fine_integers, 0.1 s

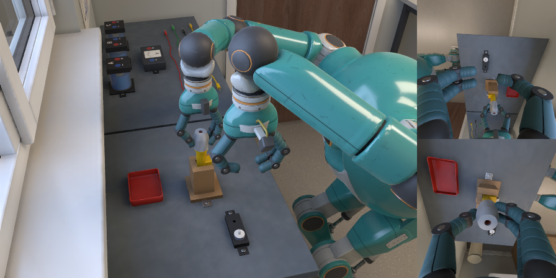R 527 75 171, 0 0 -100, -96 -26 0, 28, tips 0 -23 145, 12 22 147, -12 23 146. L 463 307 277, -2 0 -100, 100 8 -2, 31, tips 0 25 129, 12 -23 131, -12 -23 131. Base. Camera 598 830 779, -9 -77 -63, -99 13 -2
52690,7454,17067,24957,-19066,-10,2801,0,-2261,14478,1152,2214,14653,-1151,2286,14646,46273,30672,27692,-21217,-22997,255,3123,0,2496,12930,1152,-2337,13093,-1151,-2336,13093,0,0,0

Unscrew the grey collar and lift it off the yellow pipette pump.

52697,7553,17067,26954,-16118,-8,1313,0,-98,13552,1151,328,14037,-1152,453,14046,46255,30690,27658,-21214,-22999,257,3090,0,2475,12926,1152,-2353,13111,-1151,-2353,13111,0,-1,1
